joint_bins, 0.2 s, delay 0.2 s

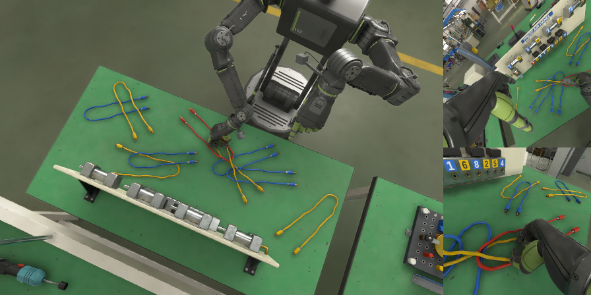R joints 92 14 -121 75 -128 68 -32, 646 -113 849, 38 22 -90, 50 -86 0, 3, tips 18 33 107, 18 59 108, 6 43 74, -10 40 66, -21 39 60. L joints 118 24 -72 74 -102 101 -133, 543 119 1272, 0 0 -100, -100 0 0, 72, tips 15 12 123, 15 -106 124, 6 -43 74, -10 -40 66, -21 -39 60. Torso joints 397. Base. Camera 910 53 2110, -21 -12 -97, -50 87 0

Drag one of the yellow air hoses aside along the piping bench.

128 128 128 128 128 128 128 0 129 132 125 129 125 125 128 128 126 128 128 127 128 128 128 128 128 128 128 128 128 128 190 128 128 128 128 128 128 128 128 128 128 128 128 128 128 128 128 128 128 128
